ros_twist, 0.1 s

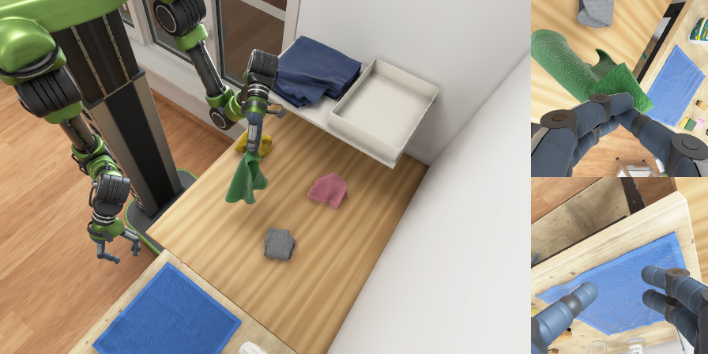R 376 -362 231, 41 -11 -91, 33 94 4, 37, tips 0 -27 146, 12 27 146, -12 27 146. L 492 85 426, 26 -42 -87, 45 -74 49, 0, tips 0 4 145, 12 3 144, -12 -7 148. Base. Camera 870 -376 1241, -30 43 -85, 77 64 5

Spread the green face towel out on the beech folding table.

right_twist: {linear: {x: 0.000, y: 0.000, z: 0.000}, angular: {x: 0.00, y: 0.00, z: 0.00}}
right_gripper: {position: 0.037}
right_thumb: {thumb_x: 0.000, thumb_y: 0.000, thumb_z: 0.000}
right_index: {index_x: 0.000, index_y: 0.000, index_z: 0.000}
right_middle: {middle_x: 0.000, middle_y: 0.000, middle_z: 0.000}
left_twist: {linear: {x: 0.000, y: 0.000, z: 0.000}, angular: {x: 0.00, y: 0.00, z: 0.00}}
left_gripper: {position: 0.000}
left_thumb: {thumb_x: 0.000, thumb_y: 0.000, thumb_z: 0.000}
left_index: {index_x: 0.000, index_y: 0.000, index_z: 0.000}
left_middle: {middle_x: 0.000, middle_y: 0.000, middle_z: 0.000}
cmd_vel: {linear: {x: 0.000, y: 0.000}, angular: {z: 0.00}}
